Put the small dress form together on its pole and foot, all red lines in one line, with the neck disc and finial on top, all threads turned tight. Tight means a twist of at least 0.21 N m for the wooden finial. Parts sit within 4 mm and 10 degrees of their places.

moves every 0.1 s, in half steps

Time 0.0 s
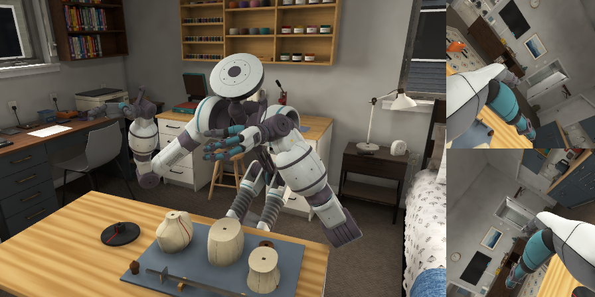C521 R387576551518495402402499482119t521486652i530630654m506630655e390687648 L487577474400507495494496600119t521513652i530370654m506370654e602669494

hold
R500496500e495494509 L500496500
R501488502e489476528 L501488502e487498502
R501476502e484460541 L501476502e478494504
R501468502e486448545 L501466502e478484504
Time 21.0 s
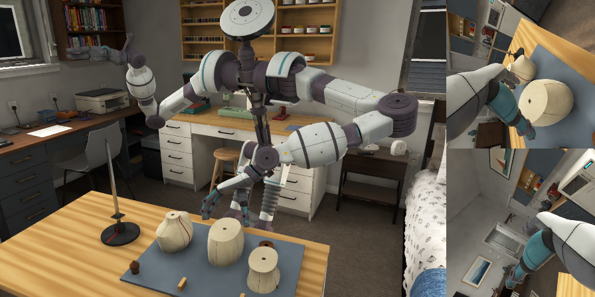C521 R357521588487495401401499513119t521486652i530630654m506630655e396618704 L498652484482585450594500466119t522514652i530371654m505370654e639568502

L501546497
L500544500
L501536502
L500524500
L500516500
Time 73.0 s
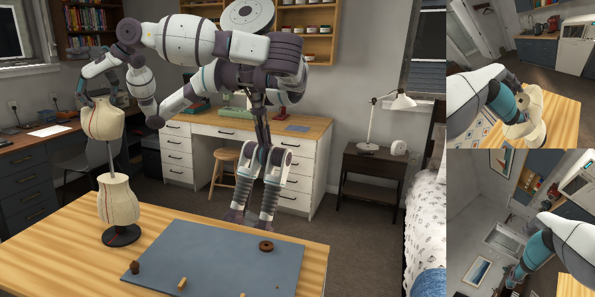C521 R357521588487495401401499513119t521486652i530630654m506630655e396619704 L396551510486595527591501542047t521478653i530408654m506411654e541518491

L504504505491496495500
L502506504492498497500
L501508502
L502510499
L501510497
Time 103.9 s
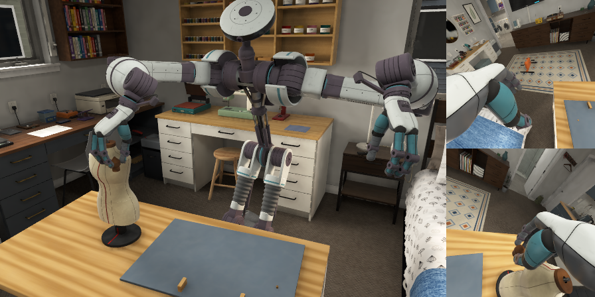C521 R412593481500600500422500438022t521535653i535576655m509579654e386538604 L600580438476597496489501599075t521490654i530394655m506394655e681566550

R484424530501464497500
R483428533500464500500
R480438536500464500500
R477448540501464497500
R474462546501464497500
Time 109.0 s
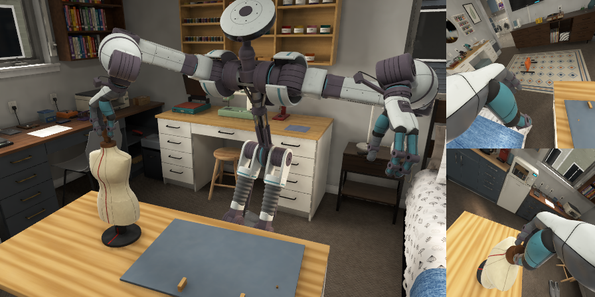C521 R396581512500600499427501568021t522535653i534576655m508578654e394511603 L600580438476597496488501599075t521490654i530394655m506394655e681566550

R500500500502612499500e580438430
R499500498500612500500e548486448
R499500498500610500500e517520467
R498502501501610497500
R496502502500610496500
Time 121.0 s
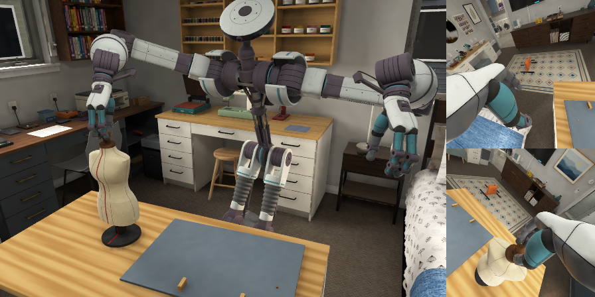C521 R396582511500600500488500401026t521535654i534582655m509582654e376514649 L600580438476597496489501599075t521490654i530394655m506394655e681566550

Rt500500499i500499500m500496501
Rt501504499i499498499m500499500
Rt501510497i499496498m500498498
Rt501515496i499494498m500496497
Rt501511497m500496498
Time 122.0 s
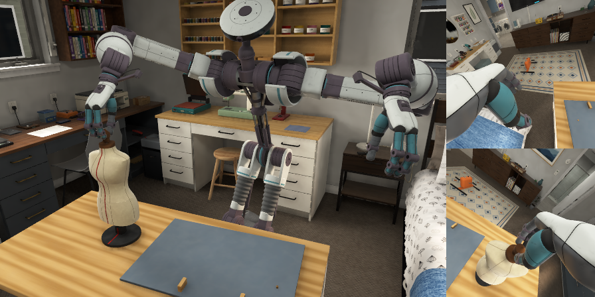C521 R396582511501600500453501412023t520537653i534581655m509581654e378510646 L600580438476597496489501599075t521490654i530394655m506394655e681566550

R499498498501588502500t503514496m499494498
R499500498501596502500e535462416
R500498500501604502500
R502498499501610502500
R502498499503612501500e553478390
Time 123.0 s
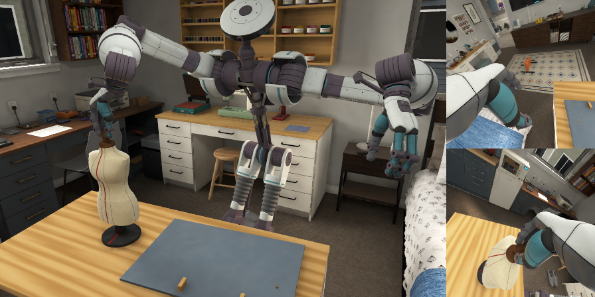C521 R396582511500600498436502577022t520538653i534580655m508580654e400502601 L600580438476597497488501599075t521490654i530394655m506394655e681565550

R500498500504610498500e526532443
R500500500502612499500
R500500500500612500500e503532474
R501500502501610497500
R503500501500604496500
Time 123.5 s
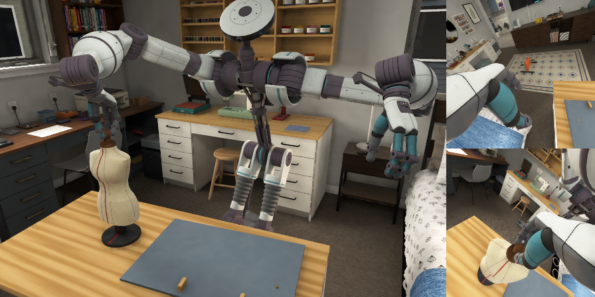C521 R396582511499600500533501594022t521538653i534580654m508580654e403511592 L600580438476597497489501599075t521490654i530394655m506394655e681566550

R500500500498590496500e475512526
R498500501499568498500
R501500502499534498500
R503500501
R502500499499502498500
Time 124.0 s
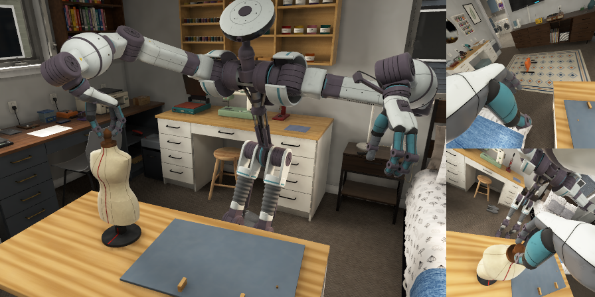C521 R396582512499600500574501567022t521538653i534581655m508580654e398512596 L600580438476597496489501599075t521490654i530394655m506394655e681566550

hold
hold
hold
R500500500t501507498i499496499m500497499
Rt500501500i500499500m500499500
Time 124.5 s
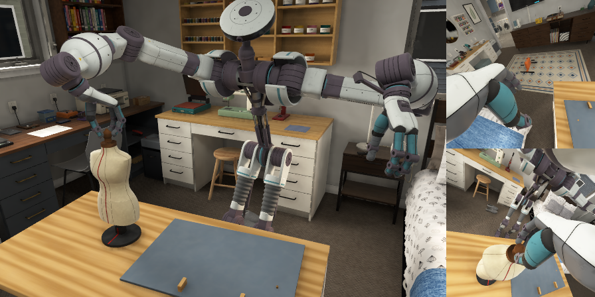C521 R396582511500600500574500567022t521538653i534581655m508580654e398512597 L600580438476597496489501599075t521490654i530394655m506394655e681566550

Rt500499500i500501500m500501500
hold
Ri500501500m500501500
Rt500499500i500501500m500502500
Rt500496500i500505500m500505500
Rt501493500i499506500m500507500
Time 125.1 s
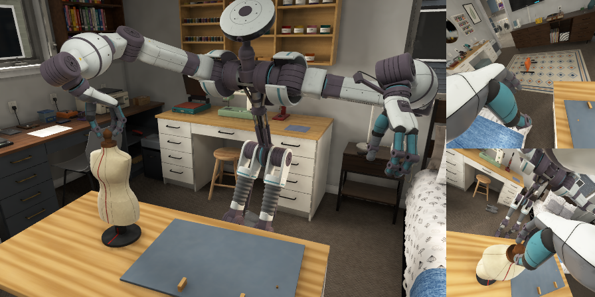C521 R397582511500600500575500567029t520534653i534584655m508584654e398512597 L600580438476597496489501599075t521490654i530394655m506394655e681566550

Ri499503500m501504500
Rt501497500m501500500
R500500500500486500500i500499500
R498500501500458500500
R500500500500430500500
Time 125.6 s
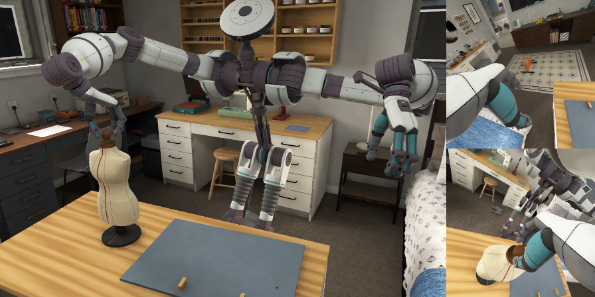C521 R396582512500600499564500577037t521529653i533587655m509586654e399512595 L600580438476597496489501599075t521490654i530394655m506394655e681566550

R501500497501406502500e528482475
R501498497502394504500
R502498499502390504500e517462503
R501500502501388502500
R499498503501388502500e495456536
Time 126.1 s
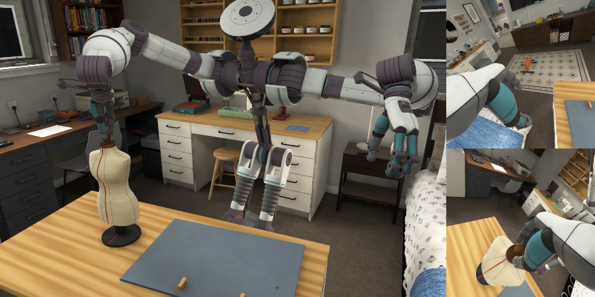C521 R396582511501600499474501597037t521529653i534587655m509586654e403505594 L600580438476597497489501599075t521490654i530394655m506394655e681566550

R498498501502390504500
R498498501500390504500
R500500500499388503500e468470576
R500500500500388500500
R501500502500390500500e457484599
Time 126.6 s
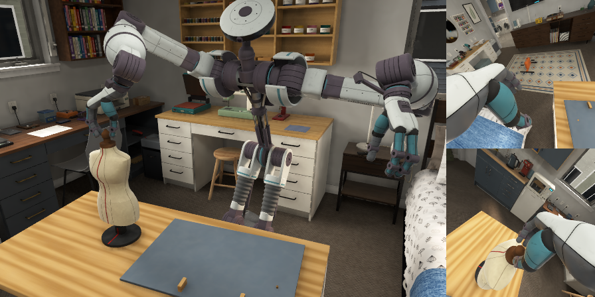C521 R396582511501600501404500527037t521529653i534587655m509586654e396497611 L600580438476597497489501599075t521490654i530394655m506394655e681566550

R501498502497390499500
R503498501497390499500
R501502502497392499500e444536609
R500500500497396499500
R500500500497406499500e461542584
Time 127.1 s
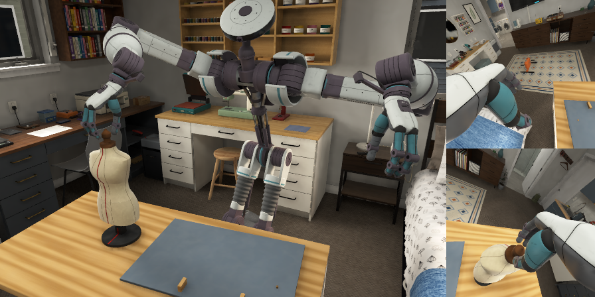C521 R396582511499600502426501433037t521529653i534587655m509586654e383502637 L600580438476597496489501599075t521490654i530394655m506394655e681566550

R500502500496414497500
R502498499498420496500
R500502500498428496500
R499500498496446497500t500503500i500496500m500497500
R500500500496474497500t500504500i500495500m500496500e492518511
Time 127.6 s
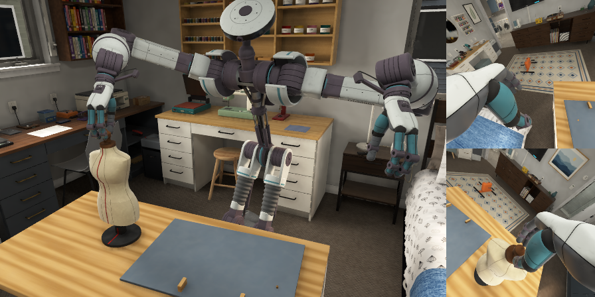C521 R396582511499600501485500401035t521530653i534586655m509586654e376513648 L600580438476597496489501599075t521490654i530394655m506394655e681566550

Rt500504500i500495500m500496500
R502498499t500504500i500494500m500496500
Rt500504500i500495500m500496500
Rt500499500m500496500
Ri500500499m500496500
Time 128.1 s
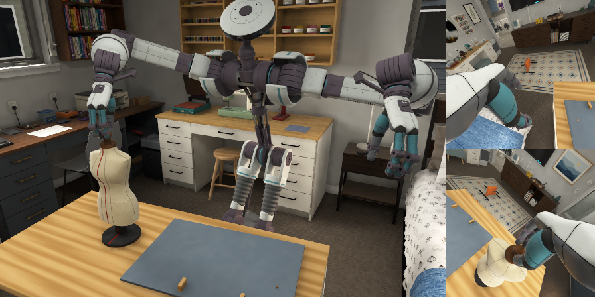C521 R396582511500600500488500401025t521533653i534579655m509579654e376514649 L600580438476597496489501599075t521490654i530394655m506394655e681566550

Rm500496500
Rt500502500i500498500m500501500
Rt501508499i499495500m500499500
Rt501512498i499494499m500497499
Rm499496498
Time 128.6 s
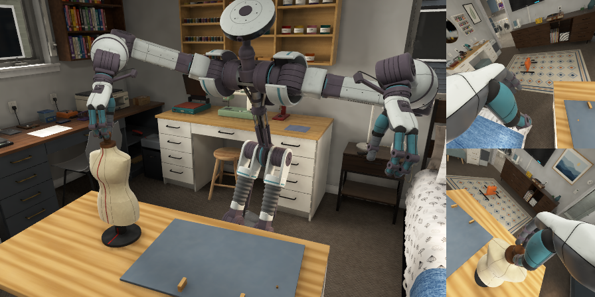C521 R396582511500600500488500401024t521533653i534578655m509578654e376514649 L600580438476597496489501599075t521490654i530394655m506394655e681566550

R500500500502514499500t501511498i499493498m499495498
R500500500502542499500
R500502500500564500500e513472480
R500500500501578502500t502513497i499492498m500495498e507496463
R502500499501584502500t502515496i499491498m500494498
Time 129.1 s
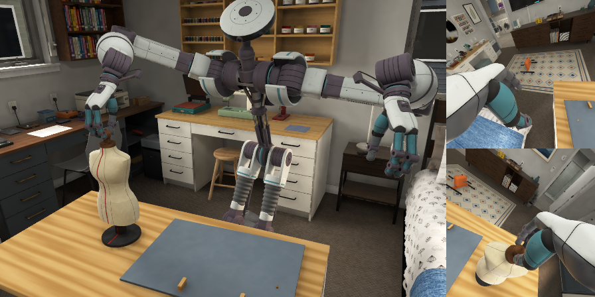C521 R396582511501600500448501415022t520534653i534577655m508577654e378510645 L600580438476597497489501599075t521490654i530394655m506394655e681566550

R499500498499592503500
R499500498501600502500
R502500499501608502500e548460397
R502500499501610502500
R502500499503610501500
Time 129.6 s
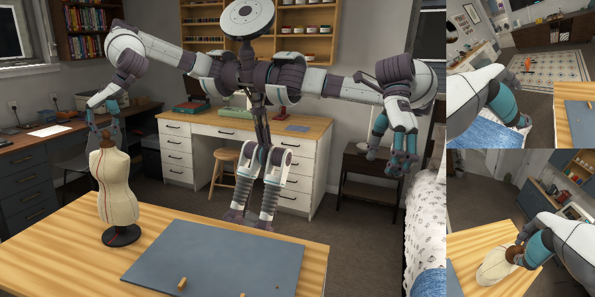C521 R396582511501600498400501492022t520534653i534577655m509577654e387503623 L600580438476597496488501599075t521490654i530394655m506394655e681566550

R500500500504612500500e550502391
R500502500504612500500t504515497i498492497e561486397
R502502499503610501500e559490407
R502500499503610501500e551502422
R502500499502612499500
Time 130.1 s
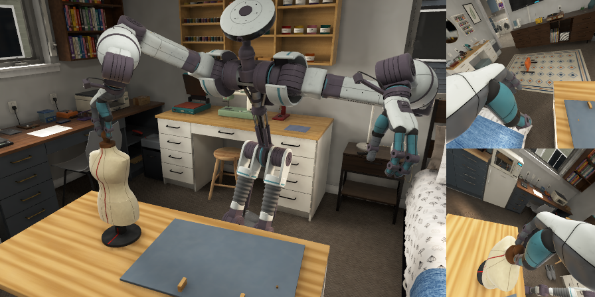C521 R396582512500600498442501582022t520534653i534577655m509577654e401502599 L600580438476597497488501599075t521490654i530394655m506394655e681566550

R500500500502612499500e517538452
R498502501501610497500e508536465
R500502500501610497500
R503502501501610497500e487528502
R500502500501600497500
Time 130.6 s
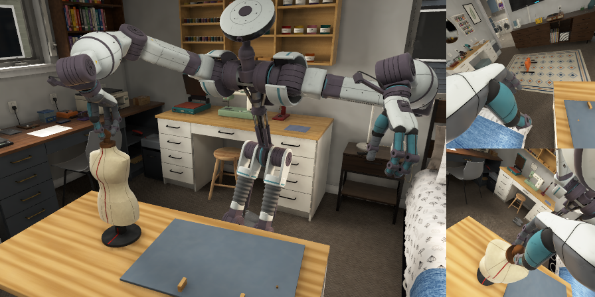C521 R396582511499600500541501591022t520534653i534577655m509577654e402511592 L600580438476597496489501599075t521490654i530394655m506394655e681566550

R499502498499584498500
R500502500498554496500
R498500501498522496500
hold
Rt504512497i499492498m500496499
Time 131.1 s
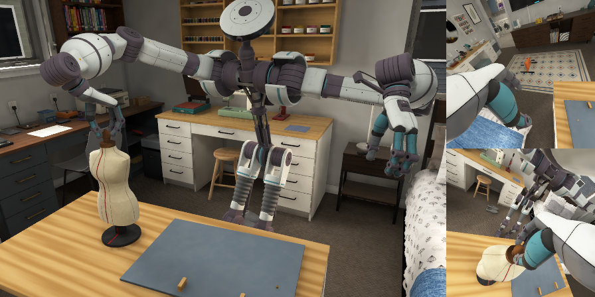C521 R396582511500600500574500567022t520534653i534577655m509577654e398513596 L600580438476597496489501599075t521490654i530394655m506394655e681566550

Rt504510498i499493498m500497499
hold
Rt502507498i499495498m500498499
Rt500502500i500499500m500499500
Rt499500500i500501500m500501500
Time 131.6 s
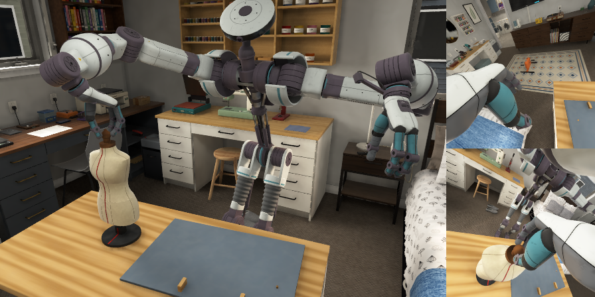C521 R396582511500600500574500567024t521533654i535578655m509577654e398513596 L600580438476597496489501599075t521490654i530394655m506394655e681566550

Rt500499500
Ri500501500m500501500
R500502500t500499500i500501500m500501500
Rt500497500i500504500m500504500
Rt500493500i499509500m500510500
Rt501496500i499507500m500508500
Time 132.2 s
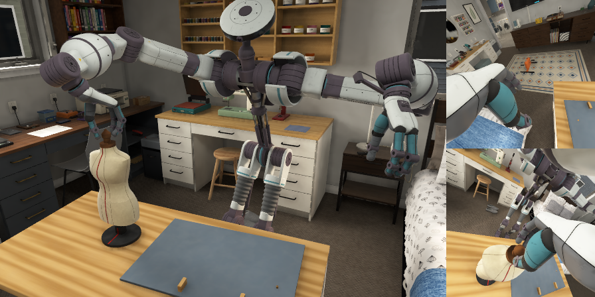C521 R396582511500600500574500567037t521527654i534585655m509585654e398513596 L600580438476597496489501599075t521490654i530394655m506394655e681566550

Rt501500500m500504500
hold
hold
R500500500500492500500
R500500500500464500500
R500500500500436500500e525488474
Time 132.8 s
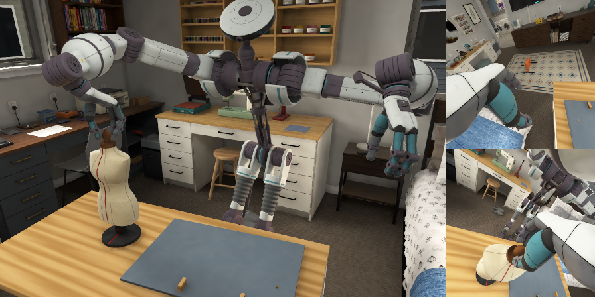C521 R396582511500600499561500579038t522529654i534587655m509587654e399513595 L600580438476597496489501599075t521490654i530394655m506394655e681566550

R502500499501410502500
R502498499502396504500
R502498499502390504500
R501498502502388504500e508458516
R499498503501388502500
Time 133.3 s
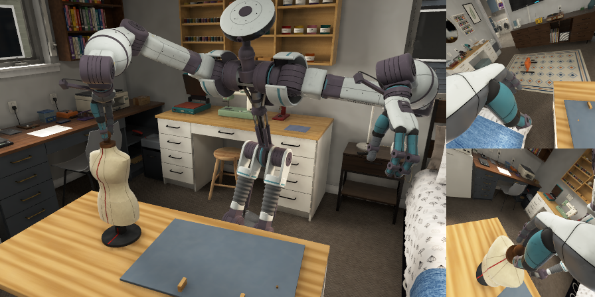C521 R396582511501600499468501595038t522529654i534587655m509587654e404506594 L600580438476597497489501599075t521490654i530394655m506394655e681566550

R498500501501390502500e488458548
R497498499499390503500
R500498500499388503500
R501500502499388503500e464472586
R500498500498390501500
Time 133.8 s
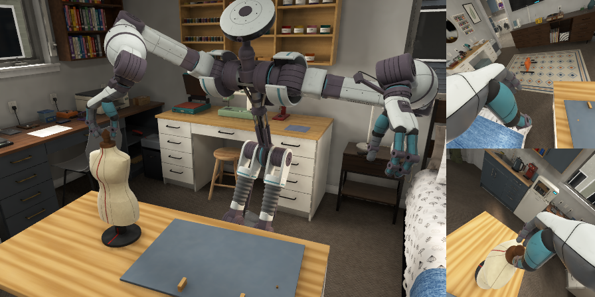C521 R396582511500600501402500521038t522529654i534587655m509587654e397497611 L600580438476597497489501599075t521490654i530394655m506394655e681566550

R500498500498390501500
R501504502500390500500e445520607
R502500499497390499500
R502498499496394497500e450538604
R501498502497406499500
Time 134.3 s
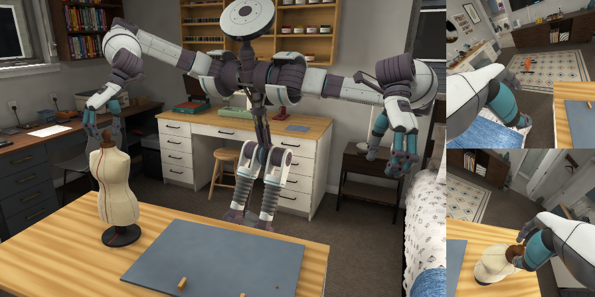C521 R396582511500600502430501429038t522529654i534587655m509587654e383502636 L600580438476597496489501599075t521490654i530394655m506394655e681566550

R500498500497414499500
R500504500498420496500
R499502498498426496500e477544540
R497500499496440497500t500505499i500496499m500498500
R498500501497468499500t500507499i500493499m500495500
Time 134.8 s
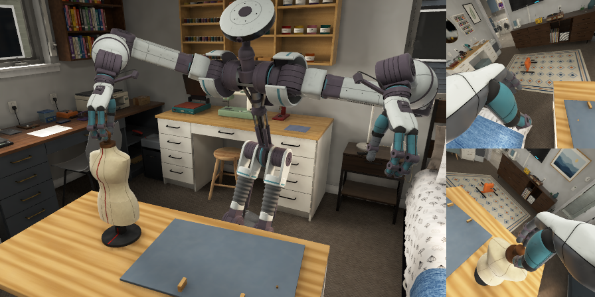C521 R396582511499600500486500401033t522531653i534585654m509586654e377513648 L600580438476597497489501599075t521490654i530394655m506394655e681566550

Rt500506500
Ri500496500m500495500
R502502499501500497500t500498500i500501500m500495500
Rm500495500
Rm500495500
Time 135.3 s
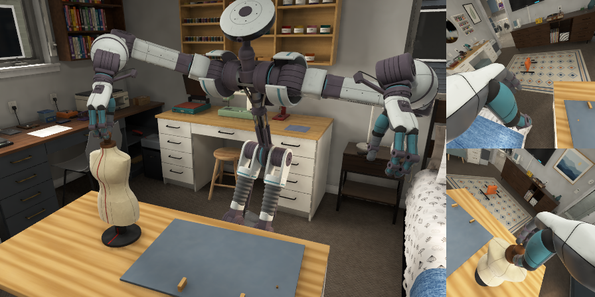C521 R396582511500600500488500401027t521532653i534582654m509578655e376514649 L600580438476597496489501599075t521490654i530394655m506394655e681566550

Rt500506499i500499500m500501500
Rt500510498i500497499m500501499
Ri500497500m500500499
R500500500500510500500t500506499m500497499
R500500500500536500500t501506499i499496499m500496498
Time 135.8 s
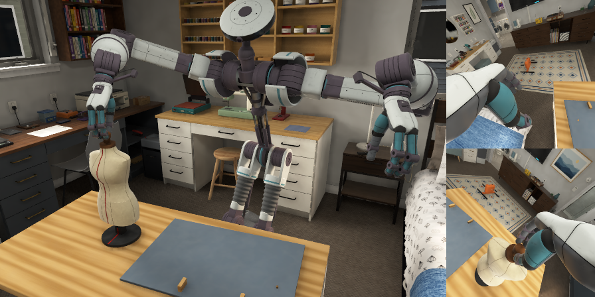C521 R396582511501600500481501402024t521536653i534581654m509579654e376513649 L600580438476597496489501599075t521490654i530394655m506394655e681566550

R500500500500560500500t501508499m500495498
R502500499500576500500t502509498i499496499e508492465
R502500499498584501500t502511497i499495499m500495498
R499500498499592503500t502512497i499494499m500494498
R499500498501598502500
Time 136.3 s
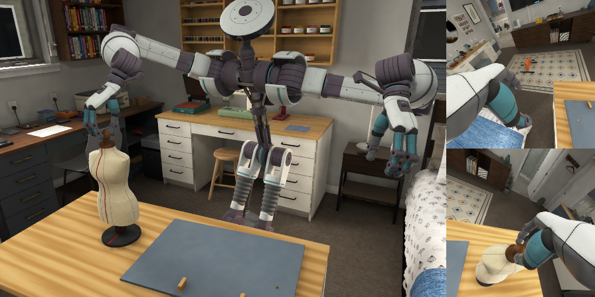C521 R396582511502600499419501442022t521537653i534581654m509579654e380508639 L600580438476597496489501599075t521490654i530394655m506394655e681565550

R501500497501604502500i499493498m500493498
R500500500503610501500t502512497e550472391
R502500499503612501500
R502500499504612503500
R500500500504610500500e559486398
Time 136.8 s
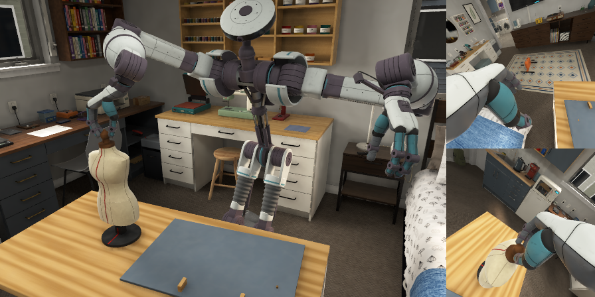C521 R396582511501600498408502539022t521536653i534580654m509578654e392504613 L600580438476597497488501599075t521490654i530394655m506394655e681566550

R500500500504610500500e560486409
R503500501503610501500e554498418
R503500501503612501500
R500500500502612499500e519536448
R499500498501610497500e512534461
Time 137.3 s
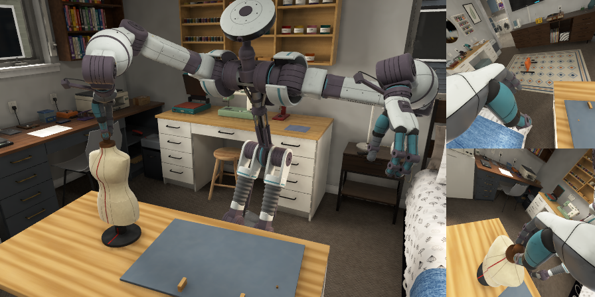C521 R396582511499600499487501599022t521536653i534580654m509578654e403506595 L600580438476597496488501599075t521490654i530394655m506394655e681566550

R500500500501610497500
R503500501501610497500
R500500500499602498500e479520517
R500500500499588498500
R500500500499560498500
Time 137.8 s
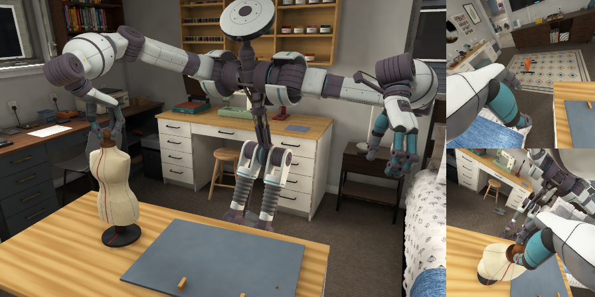C521 R396582511498600500570501572022t521536653i534580654m509578654e400512595 L600580438476597496489501599075t521490654i530394655m506394655e681566550

R500500500498528496500
hold
Rt502511498i499495499m499495499
Rt502508498i499496499m499496499
hold
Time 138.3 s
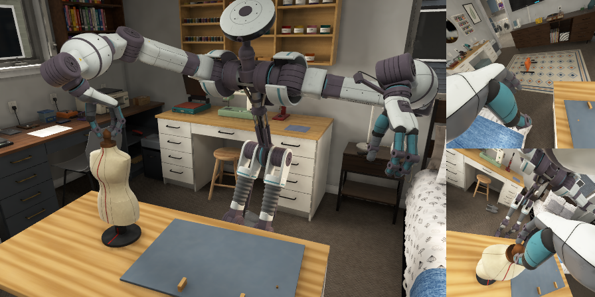C521 R397582511500600500574500567023t522536653i534581654m508578654e398513597 L600580438476597497489501599075t521490654i530394655m506394655e681566550

hold
Rt501504499i500498499m500498499
Rt500501500i501500500m501500500
Rt500499500i500501500m500501500
Rm500501500
Rt500499500i499501500m500501500
Rt500499500i500502500m500502500
Rt500495500i500506500m500507500
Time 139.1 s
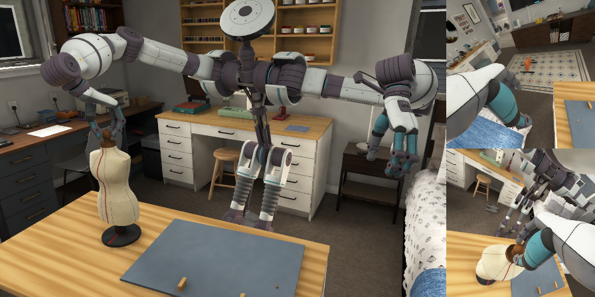C521 R396582511500600500574500567027t521534653i533583654m509580654e398513597 L600580438476597496489501599075t521490654i530394655m506394655e681566550

Rm500507500
Ri500503500
Rt500499500i500499500
R500500500500482500500i500499500
R500500500500452500500
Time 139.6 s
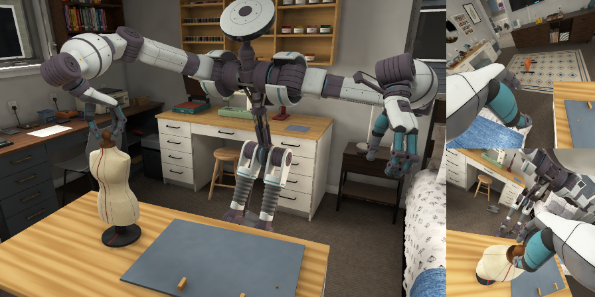C521 R396582511500600499571500571037t521529653i534587654m509587654e398513596 L600580438476597496489501599075t521490654i530394655m506394655e681566550

R500500500501424502500e525490470
R502500499501402502500
R502498499502392504500e523468489
R500498500502390504500
R499498503502388504500e502460523
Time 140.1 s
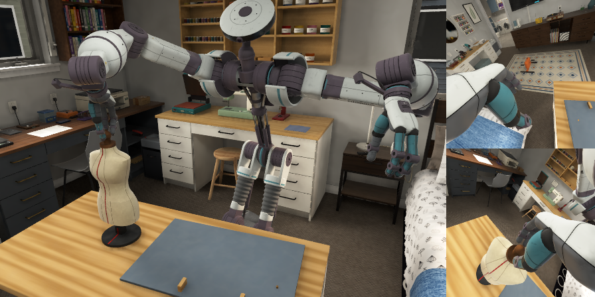C521 R396582511501600499491501600037t521529653i534587654m509587654e403507593 L600580438476597497489501599075t521490654i530394655m506394655e681566550

R498500501501388502500
R500500500501390502500e487456551
R500502500501390502500
R502496499499388503500
R501506502499388503500e458482592
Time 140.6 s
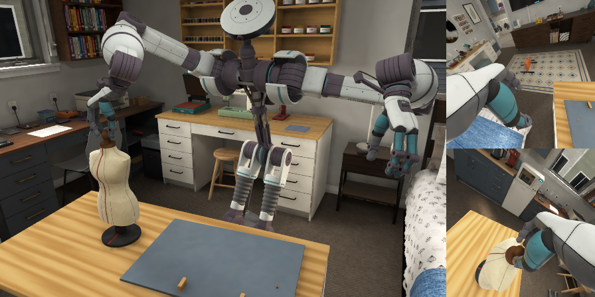C521 R396582511501600501409500542037t521529653i534587654m509587654e398498608 L600580438476597497489501599075t521490654i530394655m506394655e681565550

R500498500498388501500
R500498500497390499500
R500496500497390499500e448516612
R501500502497392499500
R503500501497400499500
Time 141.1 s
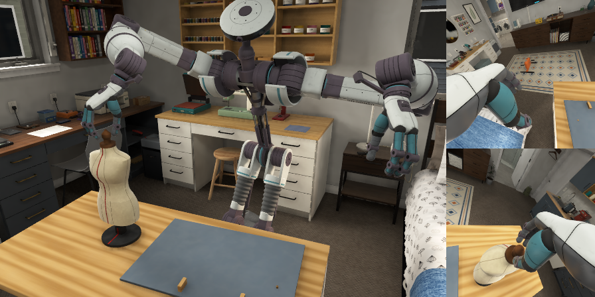C521 R396582511500600502417501445037t521529653i534587654m509587654e385500634 L600580438476597496489501599075t521490654i530394655m506394655e681566550

R503502501497408499500
R500500500499414498500e469544564
R500502500498422496500
R499500498498430496500i500501500
R500500500496452497500t500504500i500497500m500496500
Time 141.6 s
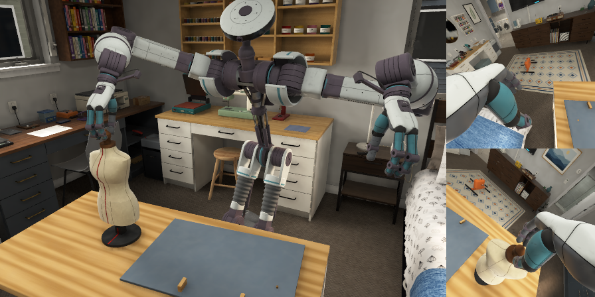C521 R396582511499600502479501402037t521529653i534587654m509587654e377512648 L600580438476597496489501599075t521490654i530394655m506394655e681566550

R499498498496478497500t500505500m500495500
Ri500496500m500495500
Rt500504500i500496500m500495500
Rt500504500i500496500m500495500
Rt500504500i500496500m500495500
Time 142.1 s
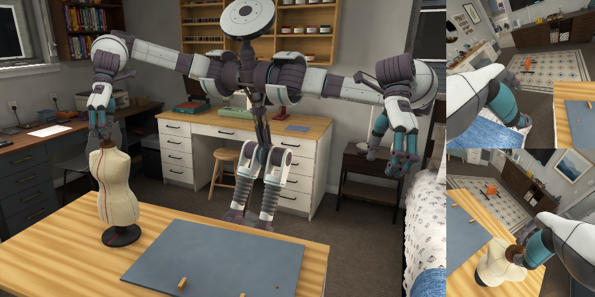C521 R396582511500600500488500401025t521534653i534581654m509580655e376514649 L600580438476597496489501599075t521490654i530394655m506394655e681566550

Rt500499500i500499500m501500500
Rt501505499m500498499
Rt501511497i499497499m500496498
R500502500500502500500t501515496i499495498m499493497
R500500500500520500500i499494498e508480494
R500500500500548500500
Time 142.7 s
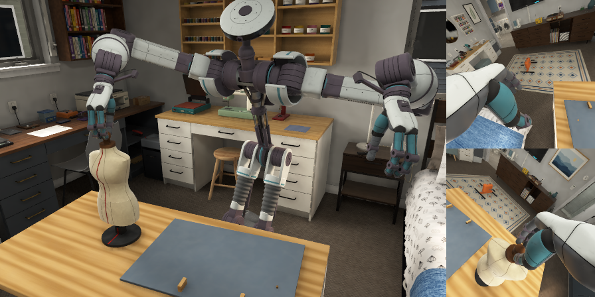C521 R396582511501600500478500403022t521536653i533580654m508579654e376513649 L600580438476597496489501599075t521490654i530394655m506394655e681565550

R502500499500568500500m500493498e513476472
R502500499500580500500t502513497e508498456
R500500500501586502500
R497500499501594502500
R499500498501602502500
